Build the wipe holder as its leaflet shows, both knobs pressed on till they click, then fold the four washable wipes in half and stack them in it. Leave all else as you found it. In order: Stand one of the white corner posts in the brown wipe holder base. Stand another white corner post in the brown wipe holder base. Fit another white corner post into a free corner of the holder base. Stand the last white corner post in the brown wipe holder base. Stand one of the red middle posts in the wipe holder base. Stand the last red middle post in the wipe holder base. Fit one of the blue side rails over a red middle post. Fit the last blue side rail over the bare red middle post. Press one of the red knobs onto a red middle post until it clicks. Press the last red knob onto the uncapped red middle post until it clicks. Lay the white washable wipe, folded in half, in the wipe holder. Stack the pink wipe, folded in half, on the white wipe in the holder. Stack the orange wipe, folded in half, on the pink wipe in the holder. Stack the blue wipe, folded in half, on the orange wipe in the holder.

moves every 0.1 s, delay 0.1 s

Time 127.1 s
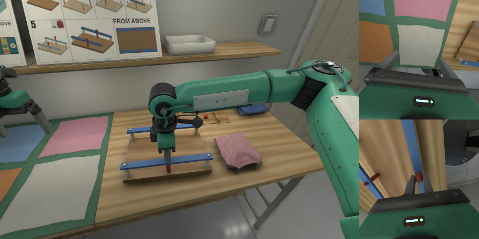C538 R492606335500600500512500401021e585542338 L389580335500600500599500512110e346548255 E493538

R501505499
R501505499
R501505499
R501505499
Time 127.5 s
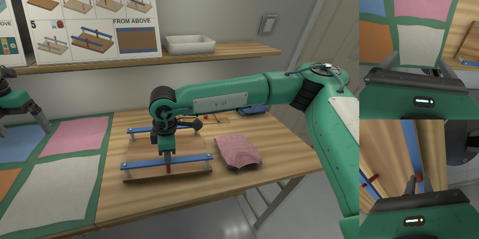C538 R492608335500600500512500401021e585543338 L389580335500600500599500512110e346548255 E493538

R501505499
hold
hold
hold
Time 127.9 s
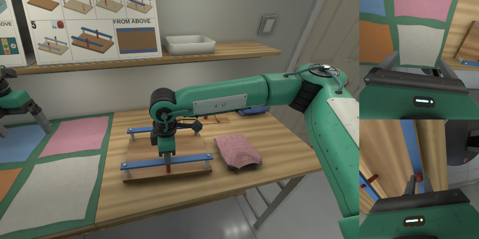C538 R492609335500600500512500401021e585544339 L389580335500600500599500512110e346548256 E493538

R501505499
R501506499
R501508499
R502509499
R502510499
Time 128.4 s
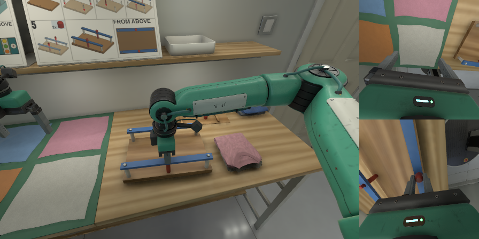C538 R492610335500600500512500401021e584544339 L389580335500600500599500512110e346549256 E493538

R502511499
R501512500
hold
hold
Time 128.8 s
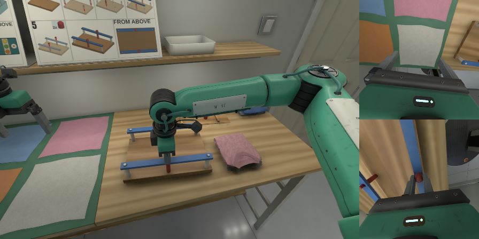C538 R492610335500600500512500401021e584544339 L389580336500600500599500512110e346549256 E493538

hold
R502507499
R502503499500500500519
hold
R502502499
hold
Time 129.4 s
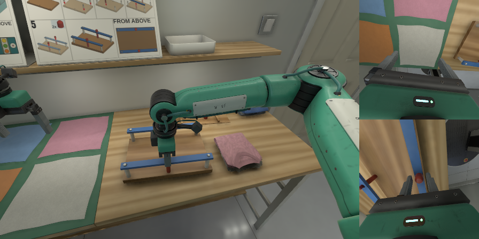C538 R492611335500600500512500401040e585544339 L389580335500600500599500512110e346548256 E493538

hold
hold
hold
hold
hold
